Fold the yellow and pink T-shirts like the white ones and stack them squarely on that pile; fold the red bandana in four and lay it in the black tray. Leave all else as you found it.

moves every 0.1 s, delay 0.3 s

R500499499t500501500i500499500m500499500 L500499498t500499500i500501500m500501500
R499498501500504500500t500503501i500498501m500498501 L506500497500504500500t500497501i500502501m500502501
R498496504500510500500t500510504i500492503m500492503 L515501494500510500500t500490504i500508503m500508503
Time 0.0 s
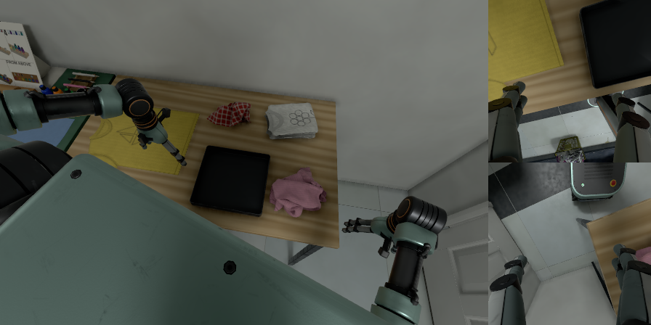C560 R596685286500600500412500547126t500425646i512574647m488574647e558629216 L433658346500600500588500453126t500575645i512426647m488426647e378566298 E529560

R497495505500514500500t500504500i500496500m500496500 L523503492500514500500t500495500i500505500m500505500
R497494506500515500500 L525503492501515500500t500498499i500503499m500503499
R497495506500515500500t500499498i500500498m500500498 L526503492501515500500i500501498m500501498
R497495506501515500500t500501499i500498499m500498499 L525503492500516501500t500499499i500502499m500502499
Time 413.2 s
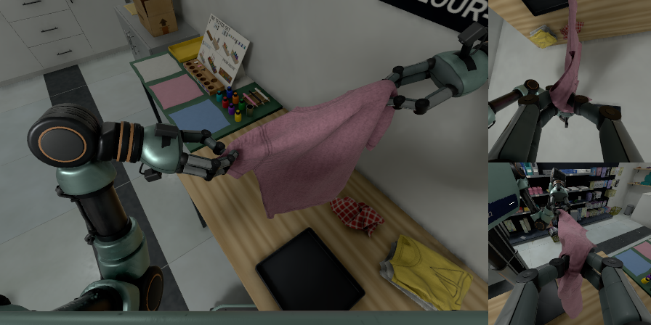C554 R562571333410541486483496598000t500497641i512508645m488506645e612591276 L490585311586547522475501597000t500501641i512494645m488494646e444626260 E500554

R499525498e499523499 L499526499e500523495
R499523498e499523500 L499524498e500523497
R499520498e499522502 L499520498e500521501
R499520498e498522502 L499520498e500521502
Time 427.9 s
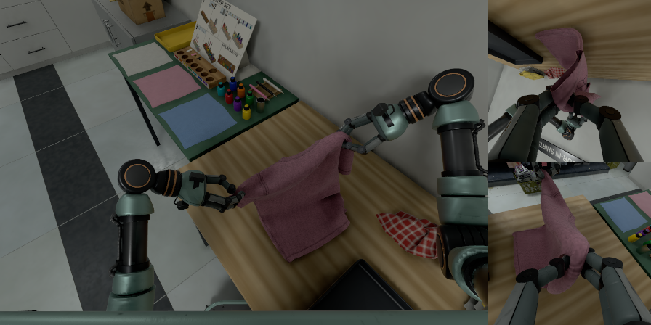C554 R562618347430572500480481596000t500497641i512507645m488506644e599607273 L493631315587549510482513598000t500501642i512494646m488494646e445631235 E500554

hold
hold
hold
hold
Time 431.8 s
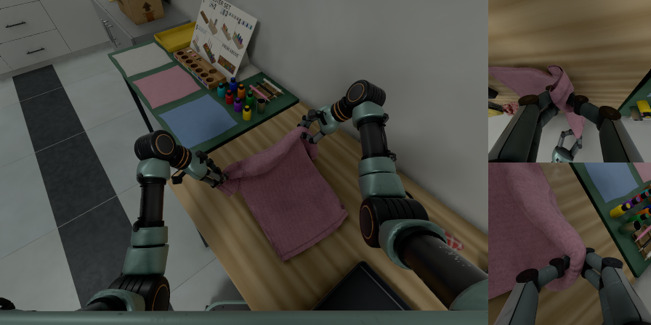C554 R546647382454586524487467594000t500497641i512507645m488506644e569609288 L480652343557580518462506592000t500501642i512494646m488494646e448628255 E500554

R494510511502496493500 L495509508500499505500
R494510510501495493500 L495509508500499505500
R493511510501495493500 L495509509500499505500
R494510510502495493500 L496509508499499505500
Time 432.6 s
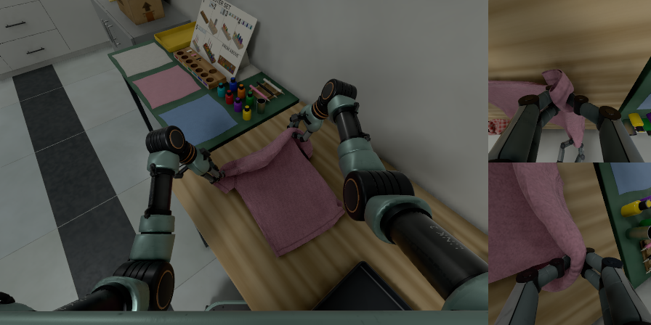C554 R542656391466592522470468590000t500497641i512507645m488506644e560599298 L476660350545587518459502591000t500501642i512494645m488494646e450625261 E500554

hold
R500498498
hold
hold
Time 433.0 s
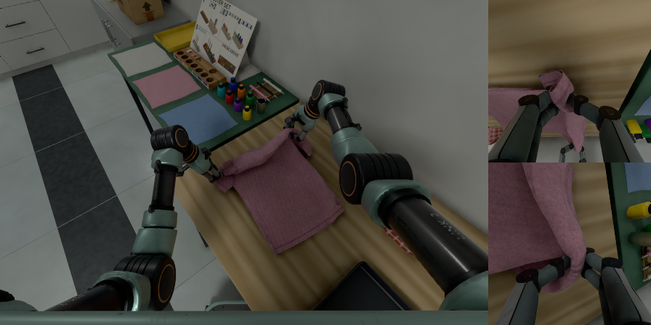C554 R540661394473594522461468586000t500497641i512507645m488506644e557592302 L474664353540590518458500591000t500501642i512494645m488494646e450624263 E500554

hold
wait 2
R501498499 L500499499
hold
R500498498
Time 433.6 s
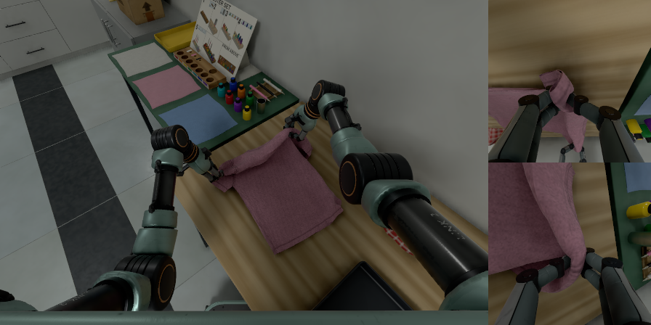C554 R540661395473594522461468586000t500497641i512507645m488506644e557592303 L474664353540590518458500591000t500501642i512494645m488494646e450624264 E500554

hold
hold
hold
hold
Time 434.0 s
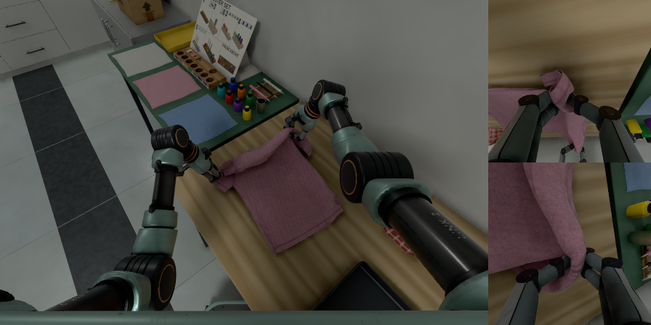C554 R540661395473594522461468586000t500497641i512507645m488506644e557591303 L474664353540590518458500591000t500501642i512494645m488494646e450624264 E500554

hold
R499502499502499501500 L499502500499500500500
R499506500504499502500 L498506501497500500500
R499510500505500503500 L498507502497500501500
R499510501506500503500 L498507502497500501500
R499509501506500502500 L499507502497500501500
R499508500505500502500 L498507502497500501500
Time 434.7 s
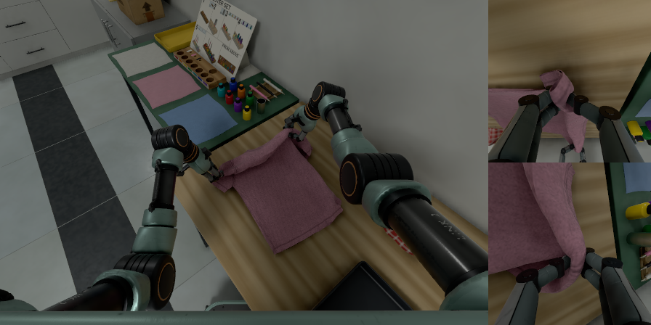C554 R540662395472593524460466585000t500497641i512507645m488506644e557592303 L474664353540590517458501591000t500501642i512494645m488494646e449624265 E500554

R499508500505500502500 L498507501497500501500
R499508501505500502500 L498506502497500501500
R499509501506500502500 L498507502496500500500
R499508500505501502500 L498506501497500500500
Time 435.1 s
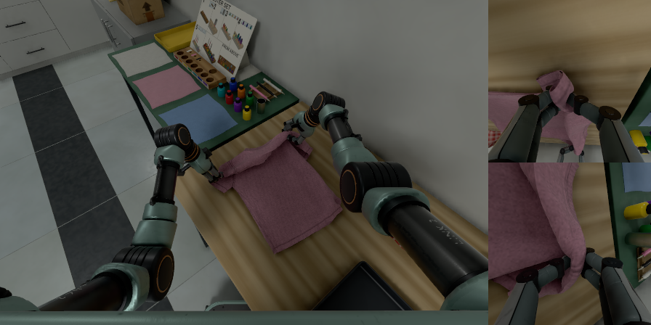C554 R539666396468590531462458583000t500497641i512507645m488506644e558596300 L474668354539591513458505591000t500501642i512494645m488494646e449623268 E500554

R499505499503501501500 L499503500
hold
hold
L500499499
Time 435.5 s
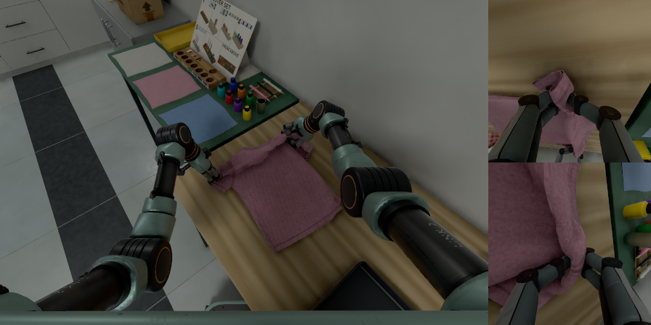C554 R539671398465586538464451579000t500497641i512507645m488506644e558598299 L473672356538592507458510590000t500501642i512494645m488494646e448621271 E500554

hold
Rt500514492i500484493m500487494
Rt500509496i500489495m500491496 Lt500488494i500513494m500513493
Rt500506498i500492497m500494498 Lt500500501i500504498m500504497
Rt500503500i500494498m500496499 Lt500509503i500497501m500497500
Rt500501500i500495498m500498499 Lt500510504i500496501m500496500
Rt500499501i500496499m500499500 Lt500511504i500496501m500497500
Ri500497499 Lt500508502i500496500m500496500
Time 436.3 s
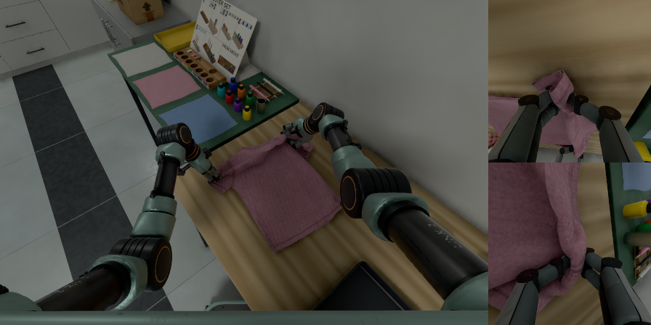C554 R539671398465585539464450579000t500497641i512507646m488506644e558598299 L473672356538592508458510590000t500502642i512494646m488494646e448621271 E500554

Rt500497502i500499499m500499500 Lt500503500
Rt500494503i500502500m500502501 Li500499500m500499500
Rt500492503i500504501m500504501
Rt500493502i500504501m500504501 Lt500499500
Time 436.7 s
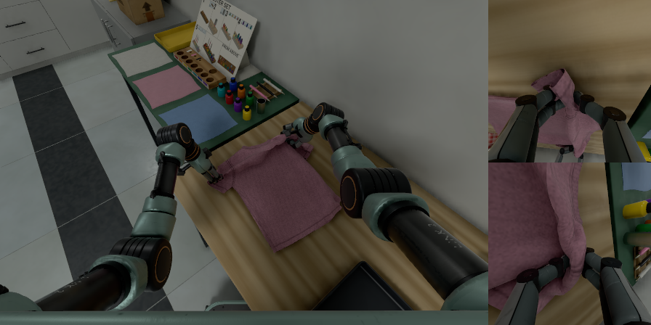C554 R539671398465585539464450579000t500496642i512508646m488507646e558598299 L473672356538592507458510590007t500513646i512489647m488489646e448621271 E500554

Ri500503500
Rt500498500
Rm500501500
Rt500498500i500502500m500503500 Lt500502500i500498500m500498500
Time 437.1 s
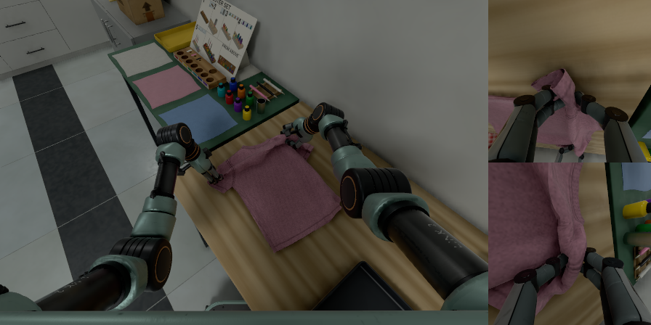C554 R539671398465585539464450579005t500489645i512511647m488511647e558598299 L473672356538592507458510590008t500514646i512488647m488488646e448621271 E500554

hold
Rm500502500
hold
Rt500497500i500503500m500502500 Lt500502500i500498500m500497500
Li500498500
Ri500502500 Lm500498500
hold
Rt500498500i500502500m500502500 Lt500503500i500497500m500498500
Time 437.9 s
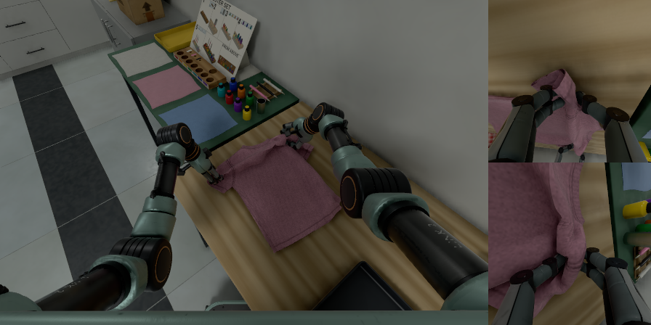C554 R539671398465585539464450579013t500484646i512515647m488515647e558598299 L473672356538592507458510590013t500516646i512486647m488485646e448621271 E500554

Rt500498500
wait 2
Rt500497500i500502500m500503500 Lt500502500i500498500m500498500
Rt500496500i500502500 Lm500498500
Ri500502500 Lm500498500
Rt500497500
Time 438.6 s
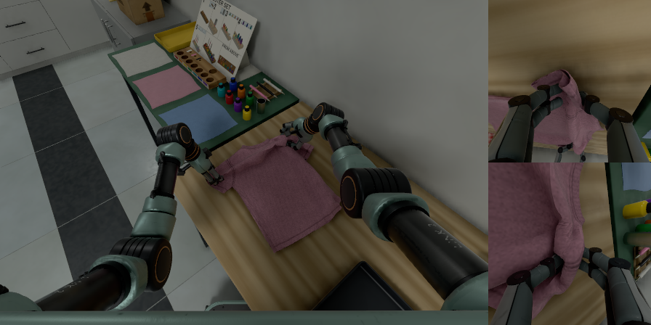C554 R539671398465585539464450579019t500482645i512518647m488518647e558598299 L473672356538592507458510590020t500519646i512482647m488482646e448621271 E500554

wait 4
R501496497499501501500t500498501i500501500m500501500 L498496500500499500500t500501500i500499500m500499500
R501493496497502502500t500497501i500502500 L497493500501499499500t500502500i500498500m500498500
R502491495496502503500 L496491499502499498500
R503489495495502503500t500499500m500502500 L495490498502499498500i500498500
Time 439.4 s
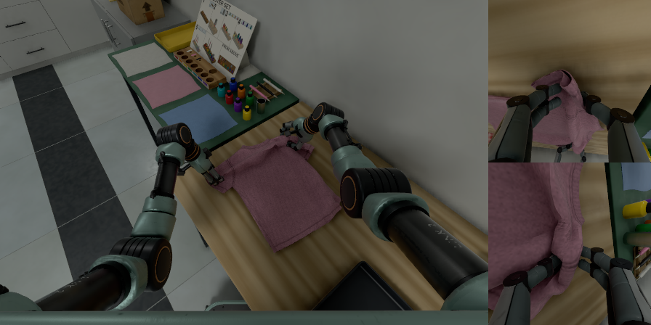C554 R539671398465585539464450579025t500479645i512520647m488520647e558598299 L473672356538592507458510590024t500521646i512480647m488480647e448621271 E500554

R504488494495502503500i500501500 L495489498502499499500m500499500
R504488494495502503500i500501500 L495488498502499499500t500501500m500499500
R505488493495503503500 L496488497502499498500i500499500
R505487493496502502500t500499500i500501500 L496488497502499498500t500501500m500499500
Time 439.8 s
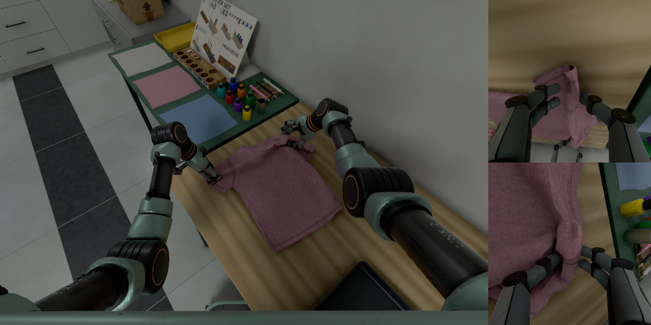C554 R540668397463586534469454583029t500476646i512522647m488522647e559598299 L471668356540591510457509590027t500523646i512478647m488478647e446622270 E500554

R506487493496502502500 L495487496502500499500
R507486493495502503500i500501500m500501500 L495486495503500499500t500501500i500499500m500499500
R509485494495502503500 L495486495
R512484494496502502500t500499500i500501500 L495485495502500499500t500501500i500499500m500499500
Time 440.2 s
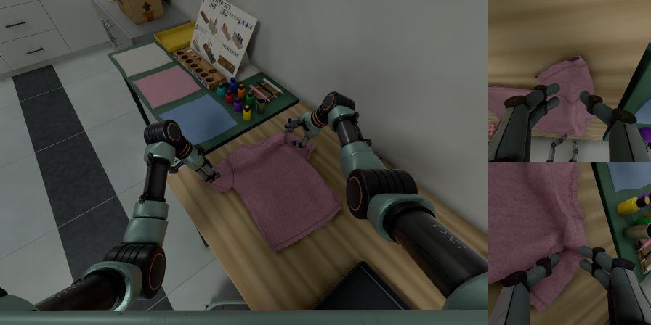C554 R542664394461587530473458587030t500476646i512523647m488523647e561598298 L469664355542590514456507589029t500524646i512477647m488477647e444623268 E500554

R515484494496502502500 L495483494502500499500
R517483494496502503500i500501500m500501500 L495483493502500499500i500499500m500499500
R519481495496502503500 L495483492502501499500
R521481495495501502500 L495482492502501499500
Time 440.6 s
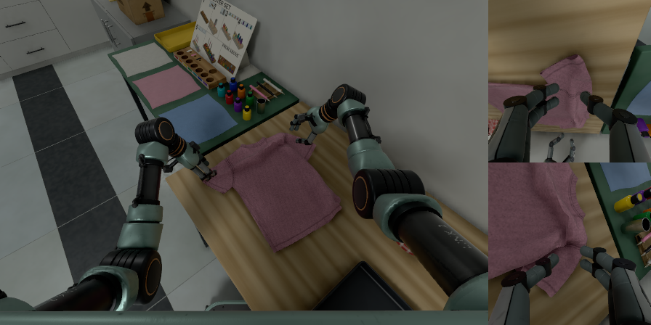C554 R546658392459588525477463590032t500475646i512524647m488523647e564598298 L467658353543589517456504590031t500525646i512476647m488476647e443624266 E500554

R523480495495501502500 L494481491502501499500
R525479495496502502500t500499500i500501500 L494480490502501499500t500501500m500499500
R527479494496502502500 L494480489502501499500
R525479495496501502500 L495480490502501499500
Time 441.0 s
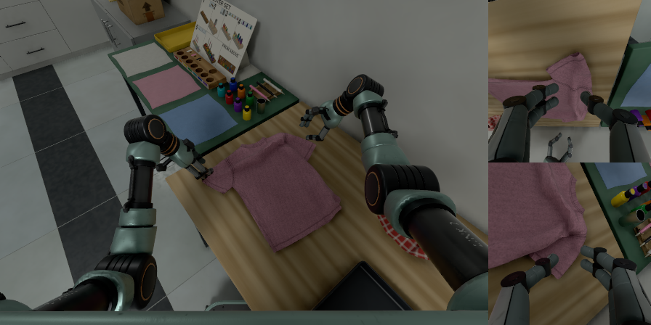C554 R554651391456588520480469593033t500475646i512524647m488524647e569596299 L465651351544588519457502590032t500525646i512476647m488476647e440625264 E500554

R516486496 L497487493
hold
R499499498
L499499500
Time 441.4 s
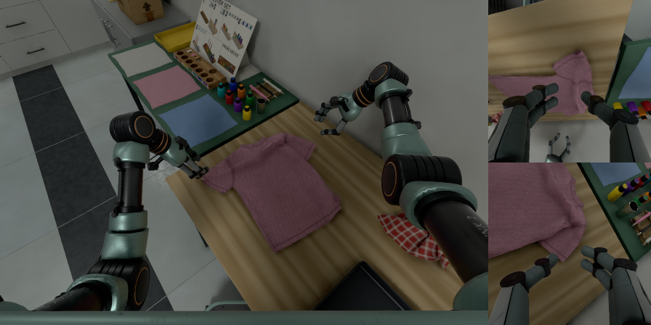C554 R565643389454587517484473595034t500474646i512525647m488524647e576591301 L463643347545587521458500591033t500526646i512476647m488475647e437626262 E500554

hold
hold
hold
hold
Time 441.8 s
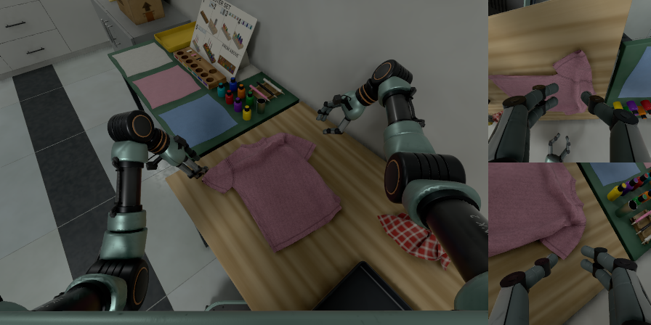C554 R565642389454587516483474595034t500474646i512525647m488524647e577590301 L463642347545587521458500591033t500526646i512476647m488475647e437626262 E500554

hold
R496499494498500498500 L502499502498494499500
R494500490497501497500 L504499505495487497500
R493500487497501497500 L505499507493484496500
R493500487497501497500m500501500 L505499507493484497500t500501500i500499500
R493500487496501496500 L506498507493485497500
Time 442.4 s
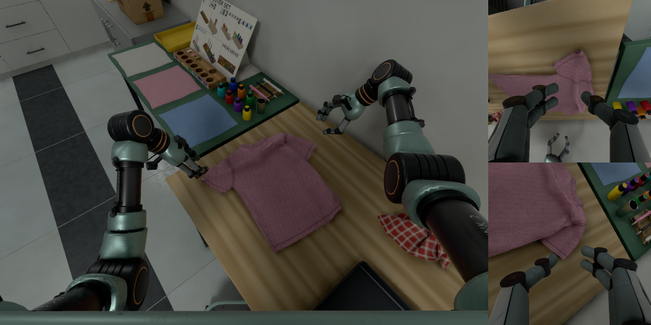C554 R565642389454588516483474595034t500474646i512525647m488524647e576590301 L463642347545587521457501590033t500526646i512476647m488475647e437626263 E500554

R493501487496501496500 L506499507492484497500
R492501487497501497500 L506500507491484497500
R492501487497501497500 L506499507491484497500
R493501487497502497500 L505499507491483497500
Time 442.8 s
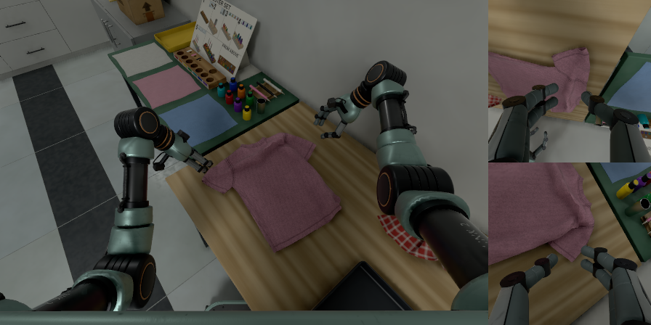C554 R562643384460591512484480597034t500474646i512525647m488525647e574596298 L465642351544587522437513576034t500526646i512475647m488475647e440625265 E500554

R493502487497502497500i500501500 L505500507491483498500m500499500
R493502487498502497500 L506500507490484498500
R492502486498502497500 L506500507490483498500
R493502487497502497500 L505500507490483498500
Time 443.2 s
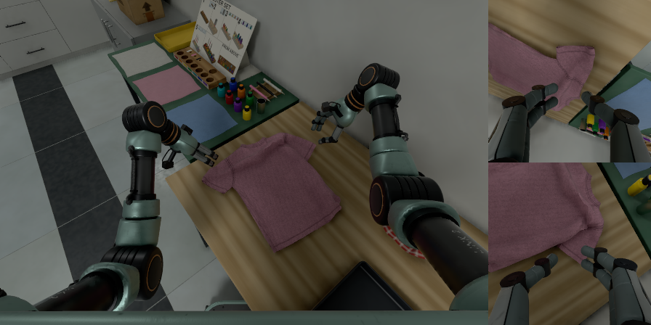C554 R560644379464593508485485598034t500474646i512525647m488525647e572601295 L468643354543588521421525557035t500527646i512475647m488475647e443623268 E500554

R492502487497502497500 L506500507490483499500
R492502488498503497500 L505499507491484499500
R492502487498503497500 L506499507491483499500
R493502487498503497500 L506500507490483500500
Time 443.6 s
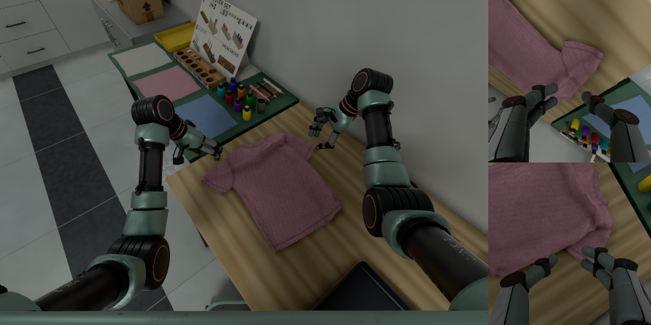C554 R557645374469595506487489599035t500474646i512526647m488525647e570605292 L470643357541589518411534531035t500527646i512475647m488474647e447620272 E500554

R493502487498503497500 L506500507490483500500
R493503487498504497500 L506500507491483500500
R493502487498504497500 L506501507491483500500
R492503486498504497500 L506501507491482501500
